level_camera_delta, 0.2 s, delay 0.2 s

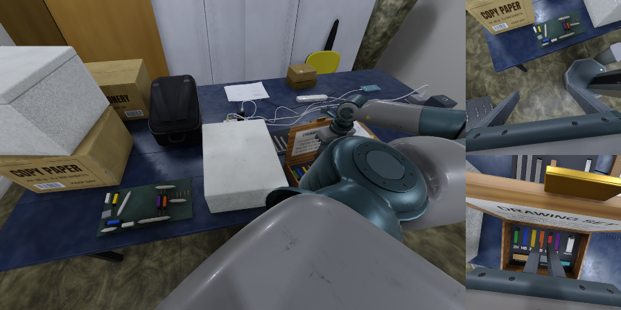R 384 597 459, 0 100 0, 96 0 28, 17. L -521 336 -137, 0 95 30, 100 0 -1, 128. Base. Head -45 52. Camera 1450, 0 78 62, 100 0 0

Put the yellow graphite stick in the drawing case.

R399404503501501500503 L500500500 B500500500 E501499
